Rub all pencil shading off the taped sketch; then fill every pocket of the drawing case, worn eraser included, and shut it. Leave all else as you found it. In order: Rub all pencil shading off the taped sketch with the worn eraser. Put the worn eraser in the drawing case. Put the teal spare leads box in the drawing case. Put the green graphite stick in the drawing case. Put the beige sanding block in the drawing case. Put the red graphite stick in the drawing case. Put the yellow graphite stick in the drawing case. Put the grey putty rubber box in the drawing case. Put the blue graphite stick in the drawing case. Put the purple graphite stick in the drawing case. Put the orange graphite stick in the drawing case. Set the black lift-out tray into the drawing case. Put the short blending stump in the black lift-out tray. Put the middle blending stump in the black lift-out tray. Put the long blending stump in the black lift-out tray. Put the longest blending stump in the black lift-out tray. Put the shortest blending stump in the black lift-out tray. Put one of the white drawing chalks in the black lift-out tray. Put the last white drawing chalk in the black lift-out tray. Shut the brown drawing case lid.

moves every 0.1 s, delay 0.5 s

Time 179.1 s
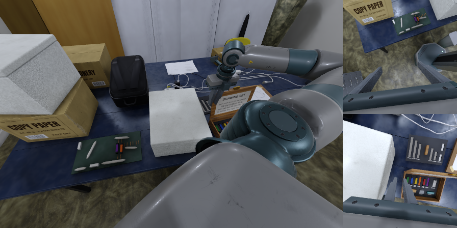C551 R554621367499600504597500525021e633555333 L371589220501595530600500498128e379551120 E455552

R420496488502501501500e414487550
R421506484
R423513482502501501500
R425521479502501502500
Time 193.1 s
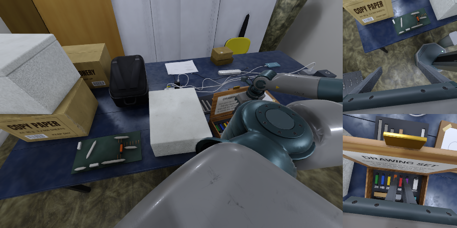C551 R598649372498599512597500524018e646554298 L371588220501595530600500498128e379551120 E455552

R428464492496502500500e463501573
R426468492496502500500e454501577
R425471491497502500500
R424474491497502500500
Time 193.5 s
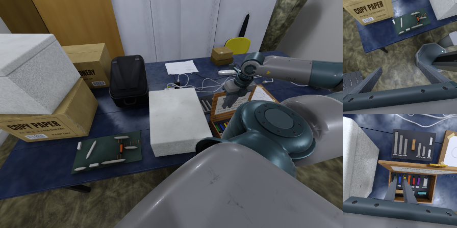C551 R576632369499600508598500521021e643552312 L371588220501595530600500498128e379551120 E455552

R424478490
R423482489
R422487488
R422492487
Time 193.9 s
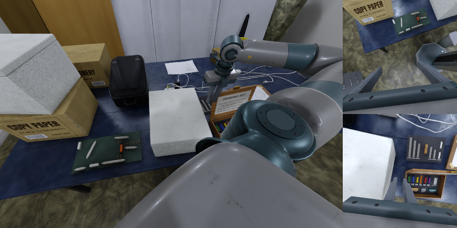C551 R551619366500600503598500518021e631553337 L371588220501595530600500498128e379551120 E455552

R421498486e412493543
R422504485
R423510483
R425516481
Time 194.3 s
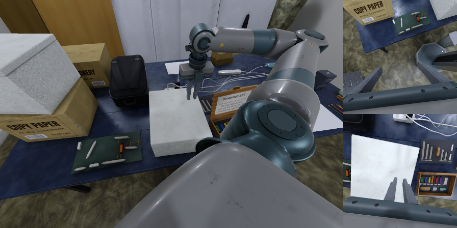C551 R523610364500600500599500516021e608551363 L371588220501595530600500498128e379551119 E455552

R427523479
R431530478
R434537477e424519501
R439543475
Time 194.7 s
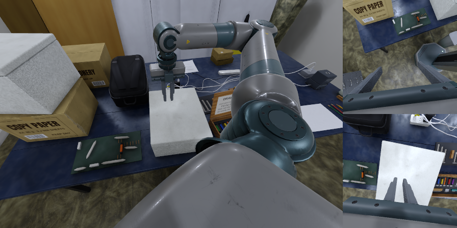C551 R495609359501600500599499516021e577549380 L371588220501595530600500498128e379551119 E455552

R443548474
R448553473
R453557472
R459559472
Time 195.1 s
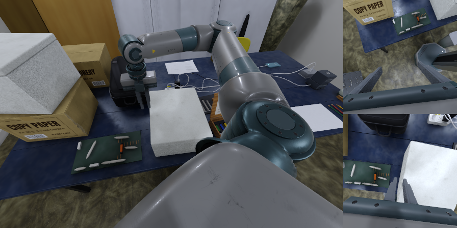C551 R469616352501600500599499516021e546552386 L371588219501595530600500498128e380551119 E455552

R465560473
R473554477
R482543482
R491529489
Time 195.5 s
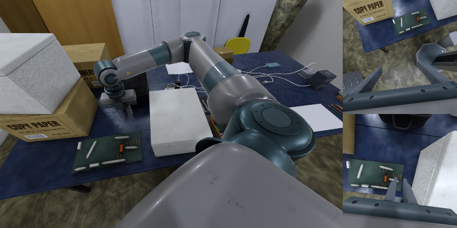C551 R447633343501600500599499516021e521561384 L372588219501595530600500498128e380551119 E455552

R497515495
R500505499
hold
hold
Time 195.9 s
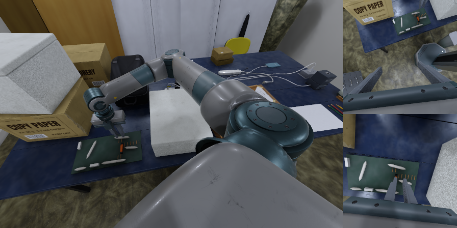C551 R433654333501600500599499516021e505575377 L372588219501595530600500498128e380551119 E455552

hold
hold
hold
hold
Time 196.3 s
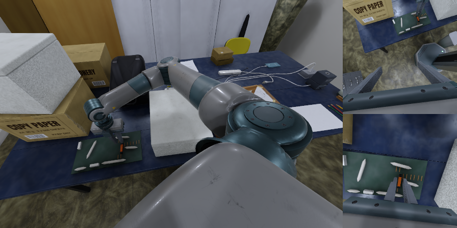C551 R431661330500600500599500516021e502580374 L372588220501595530600500498128e380551119 E455552

hold
R502499501
R503499501
hold
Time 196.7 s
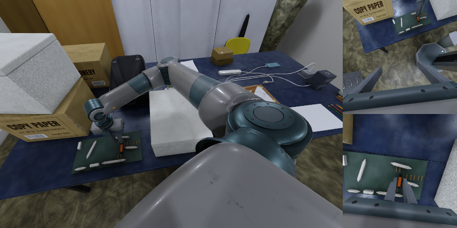C551 R430661330500600500599500517021e502580374 L372588220501595530600500498128e380551119 E455552

hold
hold
hold
hold
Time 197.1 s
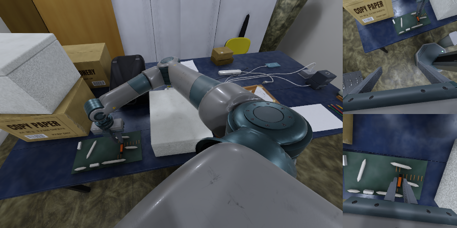C551 R431661331500600500599500517021e502580374 L372588220501595530600500498128e380551119 E455552

hold
R501509500
R500519500
R500524500
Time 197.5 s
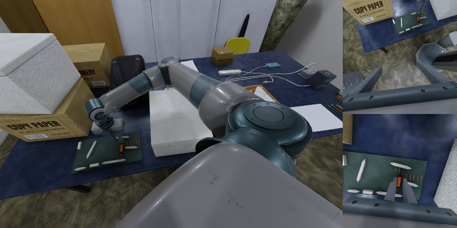C551 R431661331500600500599500517021e503580375 L372588220501595530600500498128e380551119 E455552

R500521500500500500500
R501517500e497507496
R502515499
R501510500
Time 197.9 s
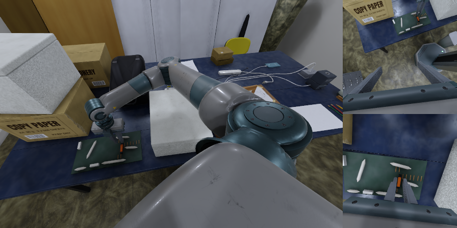C551 R431662331500600500599500517021e503580375 L372588220501595530600500498128e380551119 E455552

R501505500500500500489
hold
hold
hold
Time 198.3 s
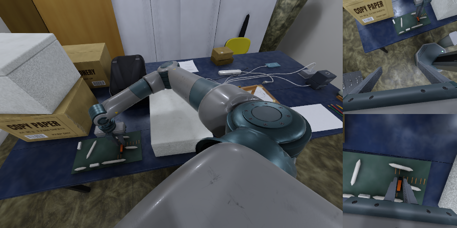C551 R431670331500600500599500516021e502585373 L372588220501595530600500498128e380551119 E455552

R501498500500500500497
R501491500500500500507
R502480501
R507461505
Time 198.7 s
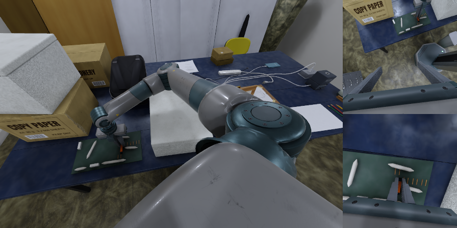C551 R431673331500600500599500517012e502586373 L372589220501595530600500498128e380551119 E455552

R514445509500499500500
R524433515
R534428520
R543428523499499499500
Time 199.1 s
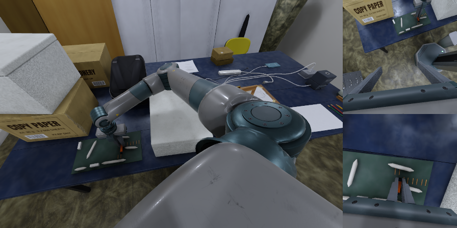C551 R431672331501600500599499517011e502585373 L372589219501595530600500498128e380551119 E455552

R550431525499498499500
R556436525500498499500
R561440525500498499500e564463512
R567446525e572466508
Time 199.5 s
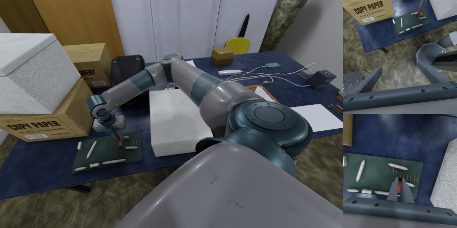C551 R434655334500600501598500517012e507576377 L372589220501595530600500498128e380551119 E455552

R571452525500498499500e578471502
R576460524e585479496
R580467523e591486489
R583476521499499499500e593491480
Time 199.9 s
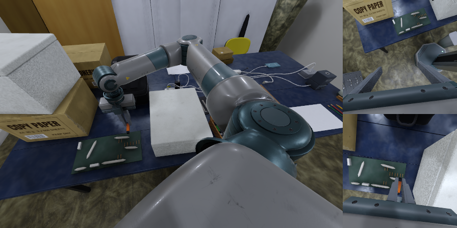C551 R450631342500600500598500519012e525561384 L372588219501595530600500498128e380551119 E455552

R585483520499498499500
R587492518
R588499517500498499500
R588508516e592508444
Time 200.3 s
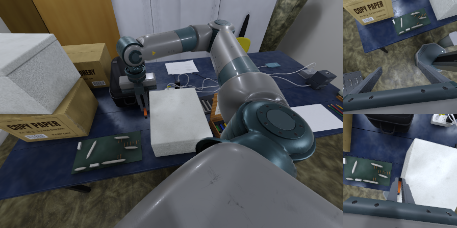C551 R474613351499600501598500521012e552550385 L372588219501595530600500498128e380551119 E455552

R587515514
R585523512500499499500
R583529511
R580534510501498499500
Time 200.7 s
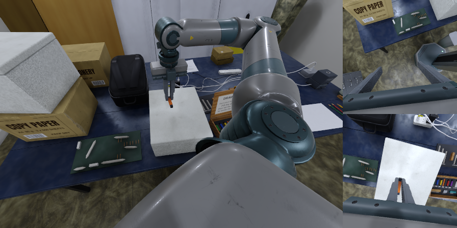C551 R503605358499600500597501523012e586547376 L371587219501595530600500498128e379551119 E455552

R578538509e549500428
R575544508e539500433 Le499500501
R573548507e531499440
R569553506e523499450
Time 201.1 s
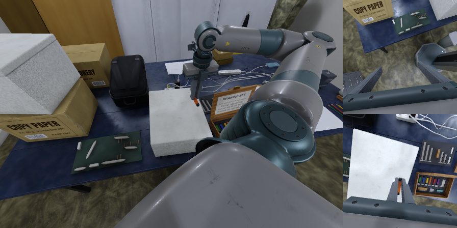C551 R534611363499600500597501524012e618552353 L371588220501595530600500498128e379551119 E455552

R566556505e517500460
R560558504e511502471
R553557504e506504481 Le500501500
R539550502e503505492 Le500500500
